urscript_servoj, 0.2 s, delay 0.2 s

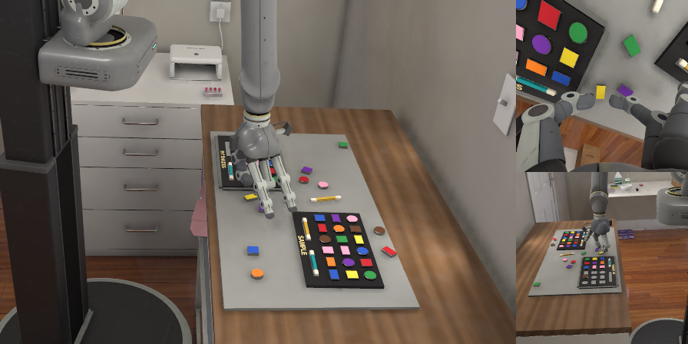R joints 7 44 -1 130 -17 4 60, 439 -58 38, 3 -3 -100, 60 -80 4, 22, tips 0 -23 157, 30 124 157, 0 22 160, -30 124 157. Torso joints 927. Base. Camera 517 -1406 899, -4 86 -52, 99 10 8
servoj([0.1218, 0.7738, -0.0126, 2.2737, -0.2925, 0.0781, 1.0498])
rq_move(219)
set_thumb([0.000, -0.023, 0.157])
set_index([0.030, 0.124, 0.157])
set_middle([0.000, 0.022, 0.160])
set_ring([-0.030, 0.124, 0.157])
set_torso([0.927])
set_base([0.000, 0.000, 0.0000])

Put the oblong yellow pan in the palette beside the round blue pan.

servoj([0.1068, 0.8287, -0.0272, 2.2543, -0.2621, 0.0375, 1.0772])
rq_move(232)
set_thumb([0.000, -0.018, 0.157])
set_middle([0.000, 0.018, 0.160])
set_ring([-0.030, 0.125, 0.157])
set_base([0.000, 0.000, 0.0002])
